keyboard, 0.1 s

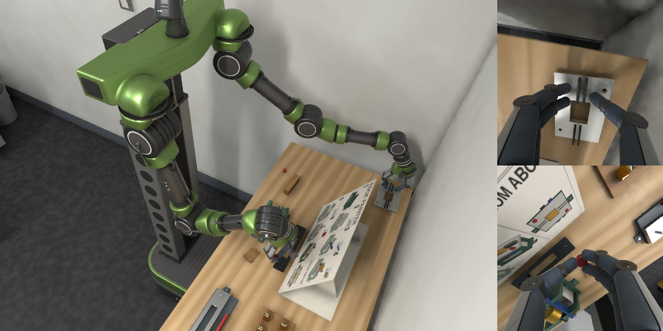R 108 1113 617, -11 99 -5, -88 -12 -45, 4, tips 0 -11 144, 12 10 146, -12 10 146. L 617 1200 992, -9 99 4, 90 10 -42, 27, tips 0 22 145, 12 -22 147, -12 -22 147. Base. Camera 1229, 1 74 68, 100 -1 0

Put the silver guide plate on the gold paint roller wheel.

R> x4 L> x9 thumb 0 -2 0 index 0 2 0 middle 0 2 0
